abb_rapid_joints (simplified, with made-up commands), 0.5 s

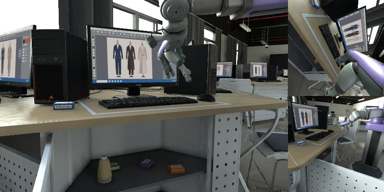R joints 13 83 13 -51 -90 56, 469 -256 492, -50 -21 -84, 25 -96 9, 86, tips 15 -3 122, 24 98 121, 6 98 123, -9 31 78, -19 32 71. Torso joints 616. Camera 665 366 498, -15 -98 -11, -99 15 1
MoveAbsJ [13.0,83.5,13.3,-51.3,-90.1,55.7], v10, fine, tool0;
g_MoveTo 85.6;
Set_thumb [15.1,-2.9,122.1];
Set_index [24.0,97.6,121.0];
Set_middle [5.9,97.9,122.9];
Set_ring [-8.8,31.4,78.2];
Set_little [-18.7,32.1,70.7];
Set_torso [616.0];

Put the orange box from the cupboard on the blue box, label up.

MoveAbsJ [12.9,83.0,13.6,-51.3,-89.8,56.1], v150, fine, tool0;
g_MoveTo 85.4;
Set_thumb [15.0,-3.6,122.0];
Set_index [24.0,97.2,121.0];
Set_middle [6.0,97.8,122.9];
Set_ring [-9.2,30.9,78.3];
Set_little [-18.2,32.2,70.8];
Set_torso [568.6];
